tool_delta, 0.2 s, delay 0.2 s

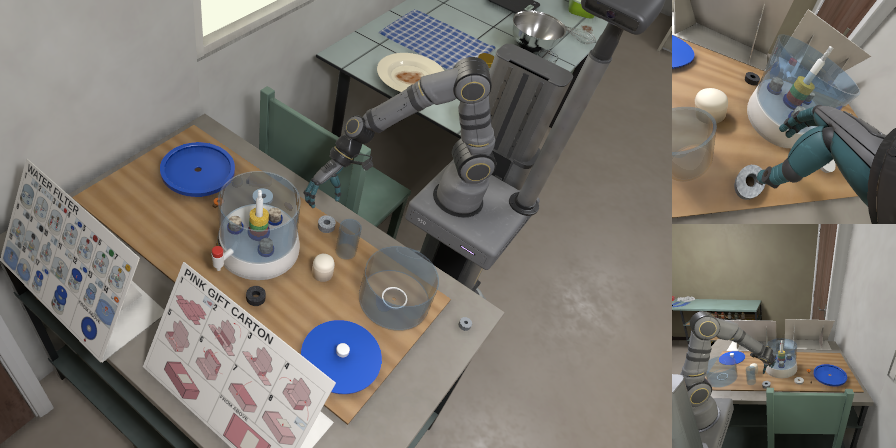R 105 1191 1123, 10 96 -25, -93 0 -37, 61, tips 13 3 105, 20 76 106, 6 77 106. Base. Camera 1317, 9 75 66, 99 -11 0

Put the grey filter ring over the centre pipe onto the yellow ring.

R481484558503500490501t500500500i500500500m500500500 B500500500
